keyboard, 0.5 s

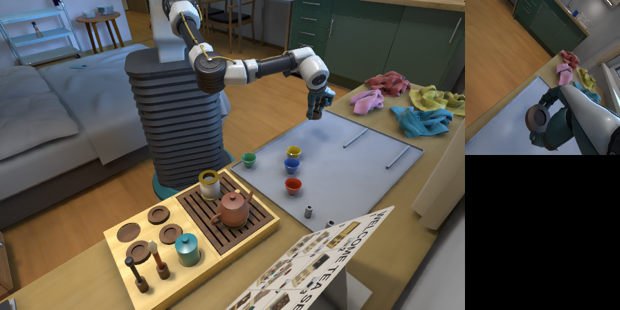R 291 521 877, 1 100 -1, 61 0 79, 52, tips 15 13 124, 24 80 125, 6 79 125, -9 41 57, -21 40 52. Base. Camera 631, -3 63 77, 100 4 0

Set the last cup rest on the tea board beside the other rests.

> a12 r33 s37 q11 x14 ring 0 1 -1 little 0 1 -1
